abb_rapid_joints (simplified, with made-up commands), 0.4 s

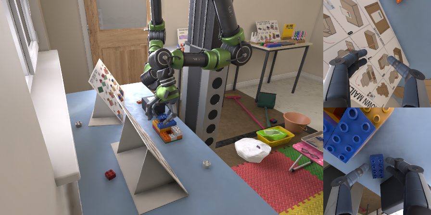R joints -58 -28 97 43 -69 81, 111 -41 33, 0 0 -100, 78 -63 0, 38, tips 0 -28 145, 12 27 146, -12 28 146. L joints -3 -35 131 -23 -109 -36, 266 251 208, 35 -2 -94, -73 62 -29, 46, tips 0 32 145, 12 -31 147, -12 -31 146. Torso joints 764. Base. Camera 571 933 660, -38 -80 -47, -91 42 1
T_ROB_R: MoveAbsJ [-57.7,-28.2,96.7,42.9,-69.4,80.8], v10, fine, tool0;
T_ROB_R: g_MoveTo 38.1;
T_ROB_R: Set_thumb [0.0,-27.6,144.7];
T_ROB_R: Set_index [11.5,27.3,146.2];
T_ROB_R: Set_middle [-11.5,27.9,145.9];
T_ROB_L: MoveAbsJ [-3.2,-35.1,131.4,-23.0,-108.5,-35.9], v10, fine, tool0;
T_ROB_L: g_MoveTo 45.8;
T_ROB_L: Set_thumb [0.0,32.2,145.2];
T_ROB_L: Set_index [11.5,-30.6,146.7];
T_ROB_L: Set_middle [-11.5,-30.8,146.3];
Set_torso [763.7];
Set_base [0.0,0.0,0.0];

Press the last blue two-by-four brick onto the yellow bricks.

T_ROB_R: MoveAbsJ [-57.7,-27.7,94.9,43.3,-68.5,79.8], v20, fine, tool0;
T_ROB_R: g_MoveTo 28.4;
T_ROB_R: Set_thumb [0.0,-22.2,145.4];
T_ROB_R: Set_index [11.5,22.0,146.4];
T_ROB_R: Set_middle [-11.5,23.1,146.1];
T_ROB_L: g_MoveTo 45.7;
T_ROB_L: Set_thumb [0.0,32.3,145.2];
T_ROB_L: Set_index [11.5,-30.9,146.8];
T_ROB_L: Set_middle [-11.5,-30.0,146.5];
